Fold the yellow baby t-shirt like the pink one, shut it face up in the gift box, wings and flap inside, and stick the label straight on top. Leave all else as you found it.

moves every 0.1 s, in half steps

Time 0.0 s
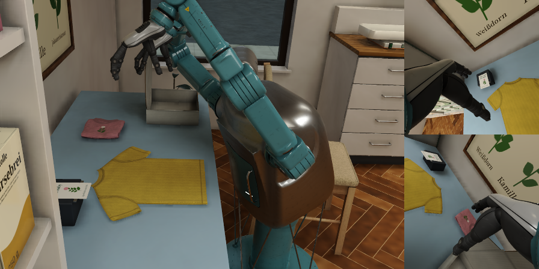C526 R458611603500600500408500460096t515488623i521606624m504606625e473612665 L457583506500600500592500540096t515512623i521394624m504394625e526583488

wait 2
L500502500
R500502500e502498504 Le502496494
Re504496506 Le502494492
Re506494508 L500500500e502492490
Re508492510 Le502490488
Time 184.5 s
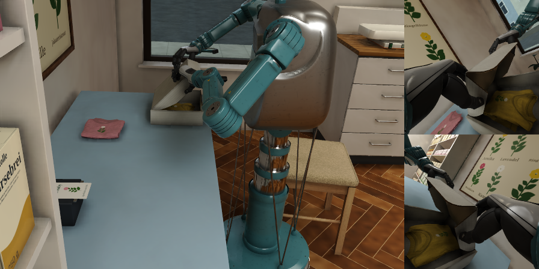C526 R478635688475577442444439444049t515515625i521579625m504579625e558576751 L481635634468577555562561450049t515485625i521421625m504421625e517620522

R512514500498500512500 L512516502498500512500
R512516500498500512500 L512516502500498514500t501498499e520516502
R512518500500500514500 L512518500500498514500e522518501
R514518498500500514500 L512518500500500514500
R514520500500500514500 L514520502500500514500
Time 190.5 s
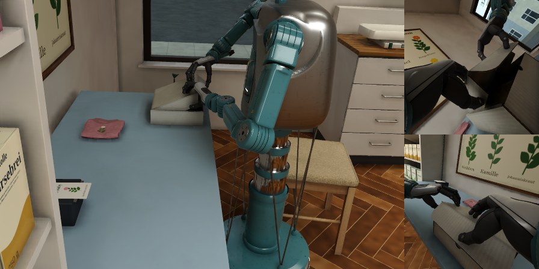C526 R499642664496581441412470464056t516511625i521582625m504583625e563579751 L489649633442561553535578449049t515485625i521422625m504421625e545636525

Rm500499500 Lt501497499e565524526
Le561518527
Le553514529
Lt501498500i500501499e547512527
Le539510525
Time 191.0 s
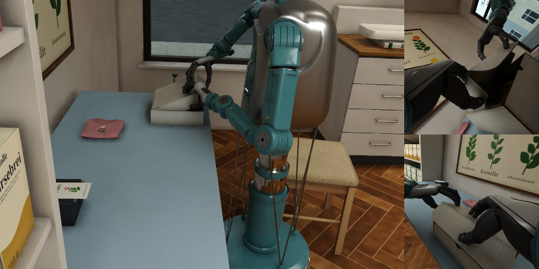C526 R499642664496581441412470464056t516511625i521582625m504583625e563579751 L489649633442561553535578449048t515485624i521421625m504421625e560641531

Le533508523
Le530506521
L500496498
L500492492498502500500t500499500
L496486488496502500500i500500501
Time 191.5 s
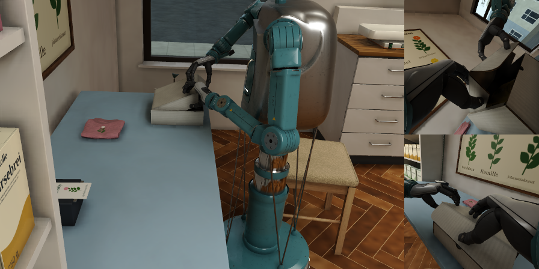C526 R499642664496581441412470464056t516511625i521582625m504583625e563579751 L489648633442561553535578448047t516484624i521422625m504421625e564642534

R500500500500500498500 L494484484494502498500t500501500e473492473
L492482486494504498500
L490482488494504500500t499501500
L484480490492504500500
L482480496488506498500
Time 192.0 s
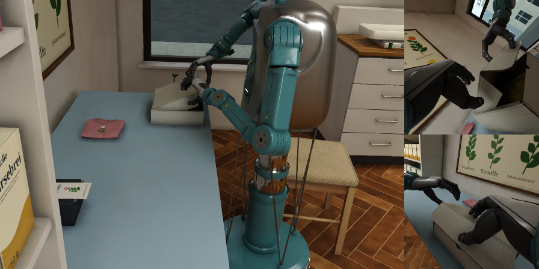C526 R499642664497581441411470464056t516511625i521582625m504582625e563579751 L487644629444565552534575443048t515484624i521422626m504421625e555639527

L474480499482510496500
L466478501478512495500
L454478503474514495500
L446478507472516495500
L440480509470518495500
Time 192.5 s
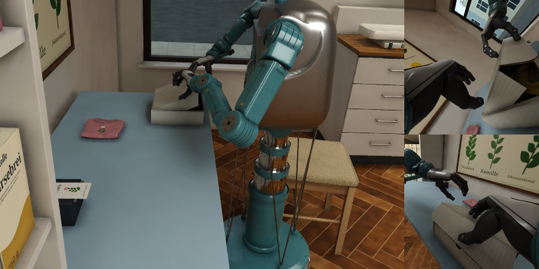C526 R499642664497581441411470464056t516511625i521582625m504582625e563579751 L477639630452576543529560425048t515485624i521422626m504421625e526627522

L440484511470518495500
L438492517470516493500
L435500527470516493500
R500502500 L433506538470516493500
L433512550470516495500
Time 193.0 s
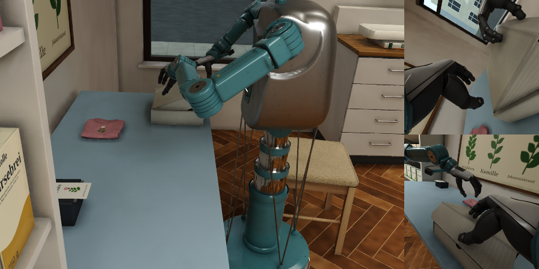C526 R499642664497581441411470464056t516511625i521582625m504582625e563579751 L461638635461588526519535408048t515485624i521422626m504421625e500606530

L435516557470518495500
L439520559472516493500
L445524555472514493500e466444603
L455526547474514495500e480460602
L465528539480512498500
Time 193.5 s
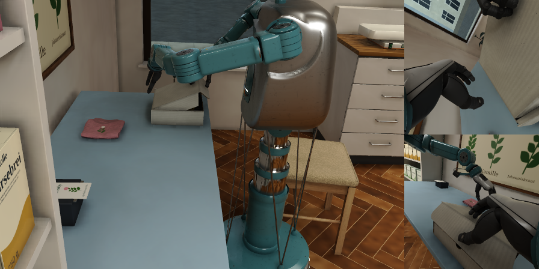C526 R499642664497581441411470464056t516511625i521582625m504582625e563579751 L446644649467594507506510401048t515485624i521422626m504421625e489590556

Rm499500500 L471536535486508498500
L477542529490504498500
L481544526492504500500
L486542520492504500500
L492538514494504500500
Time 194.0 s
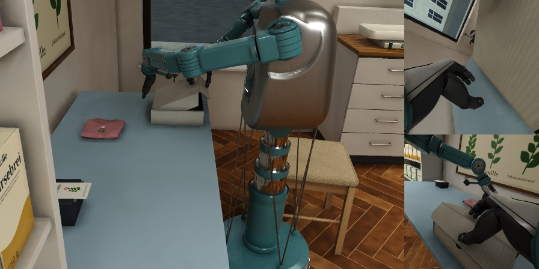C526 R499642664497581441411470464056t516511625i521582625m504583625e563579751 L441655656469595500500500400048t515485624i521422626m504421625e492593575

Rm500499500 L498532510496502500500
L502530506
L502524506
L502522504
L504518504
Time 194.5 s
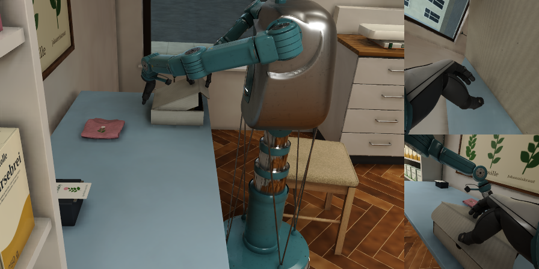C526 R499642664497581441411470464056t516511625i521582625m504583625e563579751 L441662658470595498499498400048t515485624i521422626m504421625e496596581

L506516502
Rm500498499 L506512502
hold
hold
hold
R498502500m501499500
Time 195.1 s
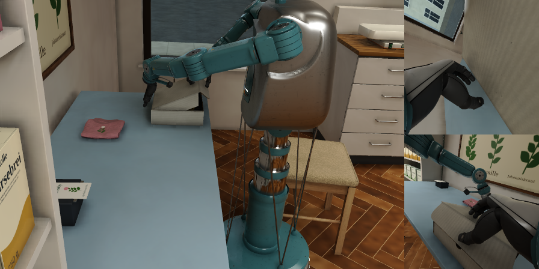C526 R499642664497581441411470464056t516511625i521582625m504582625e562579751 L442664658469595498499498400048t515485624i521422626m504421625e497598582

R496504500
R492506500500500502500t499500500
R490508498m500499501
R490510498500500502500
R488510500t499502499
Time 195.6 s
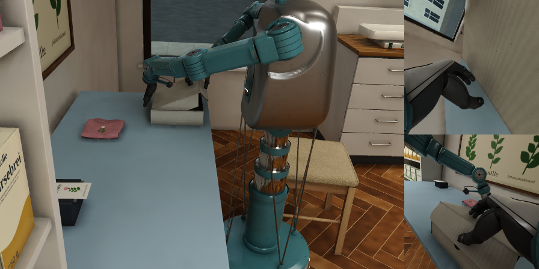C526 R497644664495581441412469464057t516510625i521582625m505582625e561581750 L442664658469595498499498400048t515485624i521422626m504421625e497598582

R486510500500500502500t499501499i500499500
R486510500t500505500i500496500m499498500
R488510500500500502500t500507500i500495500
R488510500
R488510500t499506500m500497500 Li500499500
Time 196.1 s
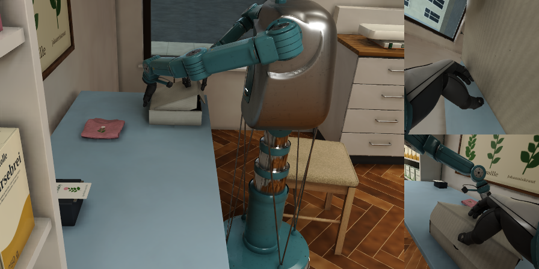C526 R494646664494581441413468464053t516511624i521577625m504581625e560584750 L442664658469595498499498400048t515485624i521422626m504421625e497598582

R486508500t499504500m500498500
R488506500t499503500i500501500
R492506500500500500500t499503500
R492506500t499503500m499500500
Rt498503500i500501500
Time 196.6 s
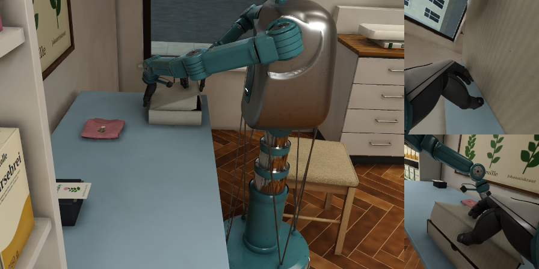C526 R492647664494580441413467464055t517509625i521578625m505580625e558585749 L442664658469595498499498400048t515485624i521421626m504421625e497598582

hold
Ri500501500
Rt498503500
hold
Li501499499
R496500500
R494500500t498505500
R492500500m500499500
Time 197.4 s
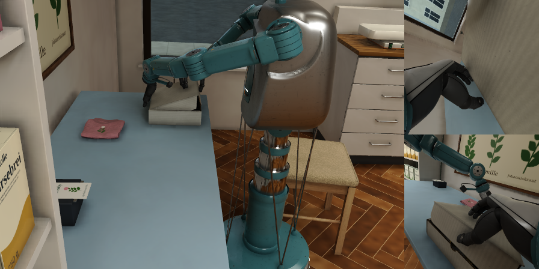C526 R491647664494581441413468464057t517508625i521579625m504580625e557585749 L442664658469595498500498400048t515485624i521421625m504421625e497598582

R492498500t498507500i500499500 L502500500
R490498500 Li502499501
Rm500499500
R492500500500500502500t498506500
Rt498505500
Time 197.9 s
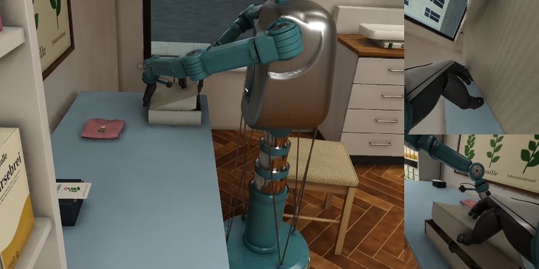C526 R490647664494580441413467464055t517508625i521578625m504579625e556585749 L441664658469595498500498400049t515485624i521420625m504421625e496598582

R496502500500500502500i500501500 Li501501500
R498504500500500504500t498504500
R500508500500500506500m500501500
R500512500500500508500 Li501501500
R500512500500500508500
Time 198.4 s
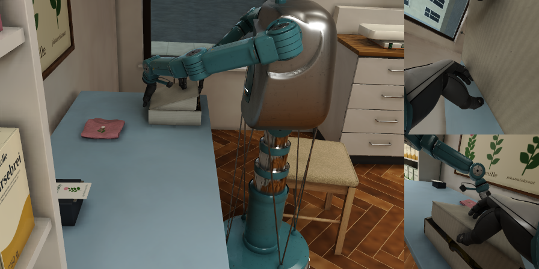C526 R490649664491580441414464464056t518508625i521579625m504580625e558588748 L441664658469595498500498400049t515485624i521421625m504421625e496598582

R500512500500500508500t497503499i500503500m500502500 Li501501500
R500510500500500508500t497504499m500502500 Li501501500
R500508500500500508500t496505499i500503500
R500506502t495506500
Li501502500
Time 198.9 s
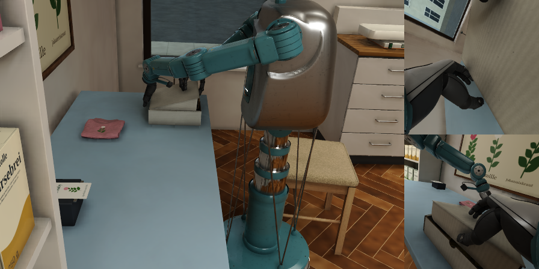C526 R491650664488579441416460464058t518509624i521582625m504582625e562593748 L441664658469595498500498400048t515485624i521421625m504421625e496598582

Rt494506500
R496500500t494506500
Rt494506500 Li500501500
Rt494506500
R496500502500500502500
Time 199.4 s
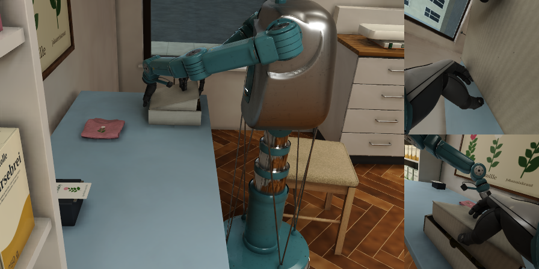C526 R491650663487579440416460464057t516510625i521582625m504582625e562593747 L442664658469595498500498400048t515485624i521422625m504421625e497598582

Rt494507499
hold
hold
Li502500500
hold
hold
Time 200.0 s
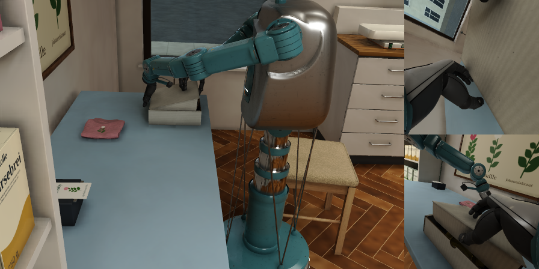C526 R491650664487579440416460465056t515511624i521582625m504582625e562593747 L441664658469595498500498400048t515485624i521422625m504421625e496598582

R498502500500498498500
R500504502502498494500
R502508502502498494500t496505500 Li502500500
R504512502500500494500t496502500i500502500m500502500
R506512502500500492500
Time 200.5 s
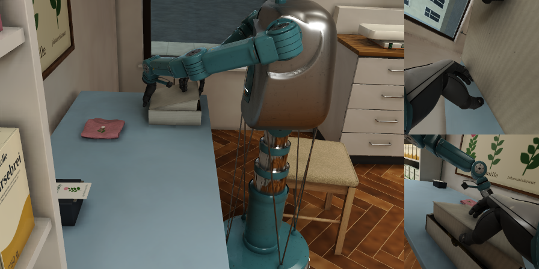C526 R491652664491580440414463464057t514511624i521583625m504584625e560591748 L441664658469595498500498400048t515485624i521422625m504421625e496597582

R506510504502500490500t497502500i500503500m500502501
R506510504502498490500t498500500i500503500m500503501 Li501499500
R506510504502498492500i500503500
R508508504502500492500t499498500i500504500m499504501
R508508502500500492500t500497500
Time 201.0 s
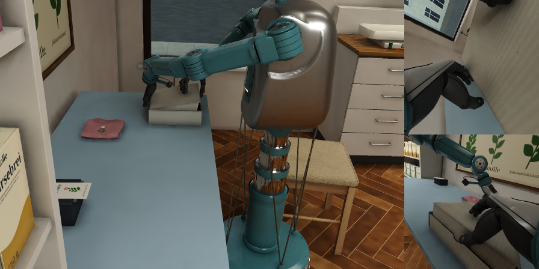C526 R493653664496581441412469463064t512509625i521587625m505589625e558588748 L442664658470595498500498400048t515485624i521421625m504421625e496598582

R508508502500500492500t501494500i500504500m498505500
R506510502t503495500
R506510502502500496500t503494500i500504500m499506500
R508512502i500503500m499504500
R506514500500500500500
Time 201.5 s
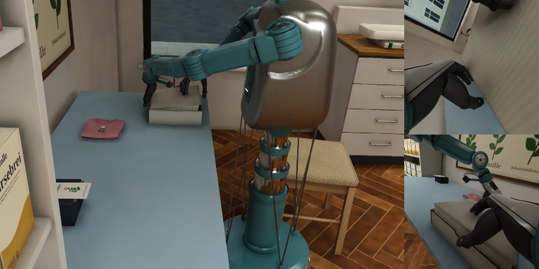C526 R494655665500581441411473463078t515501625i521592625m504596625e557587748 L442664658470595498499498400048t515485624i522421625m504421625e496598582

R506516500500500504500
R504518500500500508500m499499500
R504518500500500508500
R504518500500500508500m499497500
R502514500500500506500m500496500 Li500501500
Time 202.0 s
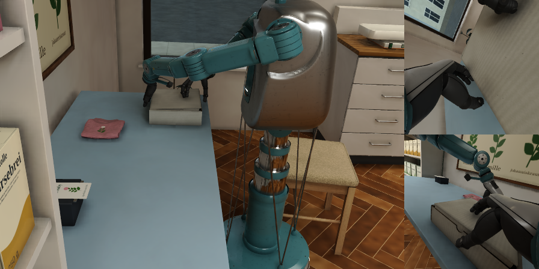C526 R495659665494581441413467463080t515500625i521593625m504598625e562594747 L442664658470595498499498400049t515485624i522421625m504421625e496598582

R502514500500500506500
R502512500500500506500m500495500
R504512500m499495500
R502510500500500502500m499494500
R502508500 Li499500500
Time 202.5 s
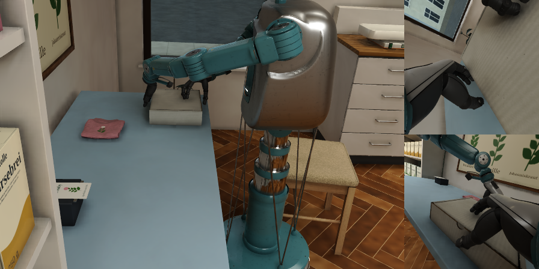C526 R495661665490580441415462463079t515500625i521593625m504596625e565598746 L442664658470595498499498400048t515485624i522421625m504421625e496598582

R502508502m499494501
Rm499493501
hold
hold
R502498500t500499500m500497500 L498494500
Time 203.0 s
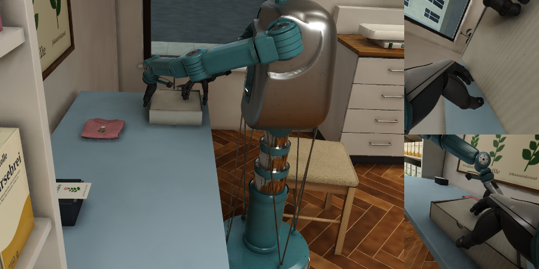C526 R495662665490580441415462463078t515500625i521593625m504594625e565599745 L442664658469595498499498400048t515485624i521421625m504421625e496598582

R504494500t500504500i500497500m500498500 L496486500i501500500
R502488500t500510501i500493501m500497500 L496480498
R500484500t500515501i500490501m500496500 L498478498
R500480498t500498500i500501500m500499500 L500476498
R502480498500502500500t500494499i500503499 L498474496
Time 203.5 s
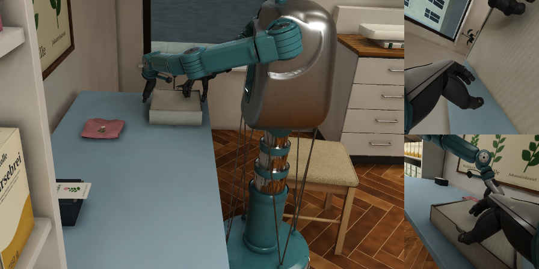C526 R495658665490580441415463463066t515508625i521587626m504590625e565596747 L441659658469595498499498400048t515485624i521421625m504421625e495595579

R500476498502506502500t500493499m500501500 L500470492e485480478
R496474498504510504500i500499500m500498500 L502466488t500499500e483476470
R490470496506514504500t500501500m500498500 L505462478t500495500i500503500m500502500
R486466492508518504500t500509500i500493500m500496500 L511460468t500499500i500502500
R480464488510518504500t500504500i500498500 L515458458t500495500i500503500
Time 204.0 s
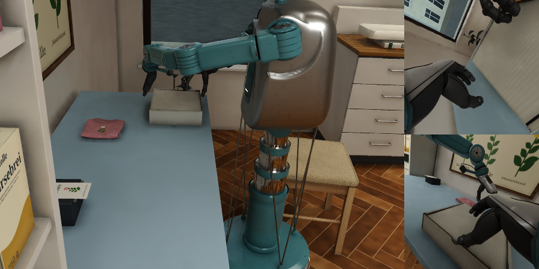C526 R493650664481583447412462472064t515508625i521585626m504588625e569596747 L443649652469595498499498400044t515482624i521423625m504423625e490590570

R474466487510520504500t500505500i500497500m500497500 L517456450t500501500i500501500m500501500
R470470485508520504500t500499500 L519460444m500501500
R470476485508520506500t500503500i500497500 L519466442t500501500
R470480483512522506500t501512499i500491499m500496499 L521474442500498500500
R470484481514526506500t500503500i500496500m500495500 L521478440500494500500
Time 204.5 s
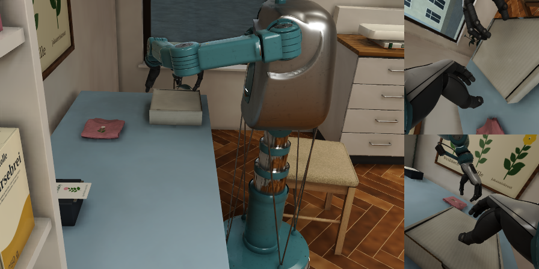C526 R485644661469586459410460485052t516515624i521580625m504584625e566604743 L448640637469595498500498400043t515482624i521424625m504424625e488585551

R470486479514528506500t500501500m500495500 L523480437500492498500m500501500e508482428
R468488479514528506500t500503500i500497500 L524480433500492498500e512480428
R467490477514528506500t500501500i500499500 L526482429500492500500e516482426
R463490477514528506500t500503500i500497500m500499500 L528484425498494498500
R463492475514528506500t500511498i500492499m500495499 L530486423498494498500t500496500i500503500m500501500
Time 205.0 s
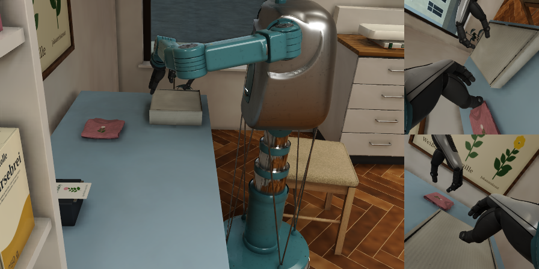C526 R475641656456587480411455503047t516517625i521577625m504580625e559623728 L454635619469595496507498400043t515482624i521424625m504425625e491581531

R461492475512528506500t500503500i500497500m500495500 L530486423500494500500t500499500i500501500
R463492473512526506500 L530488423500492500500t500496500i500503500m500501500
R463492473512524506500t500502500i500498500m500499500 L530488421t500501500i500499500
R461494473512524506500t499500500i500499500m500499500 L530490421500494498500
R461496473512524506500t500502500i500498500 L530492423500494498500i500499500
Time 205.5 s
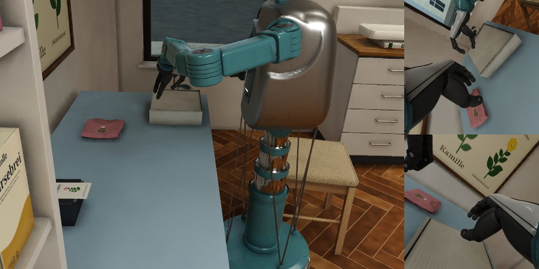C526 R465639650449586500416450518037t515522624i521572625m504575625e548635706 L462632598470595495513499401040t515481624i521425625m504426625e501579511

R463498473512522506500t500510498i500493499m500496499 L530494425498494500500
R465498475510520504500t500501500i500498500m500496500 L528496427498494500500
R465498477508518504500t500499500i500501500m500499500 L526498431e555486447
R467498477508518504500t500502500i500498500m500499500 L525498437500496498500t500499500e555484451
R470500479508516504500t500499501i500500501m500499501 L523498443500496500500i500501500
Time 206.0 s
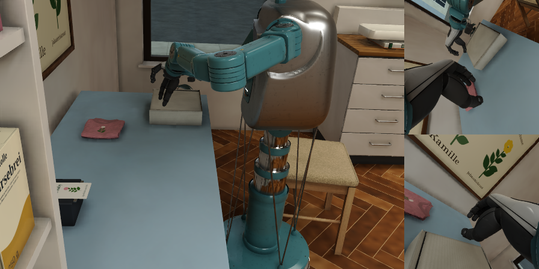C526 R455638644447583517422444528030t515526624i521569625m504572625e539637689 L469631579470595493518498402040t515481624i521425625m504426625e516576496

R476500483506512504500t500503500i500498500m500499500 L519500448500496500500
R486500490504506502500t501511497i500493498m500495499 L511500468
Rt500499500i500501500m500498500 L504500490
R498500500
R500500502500500500500
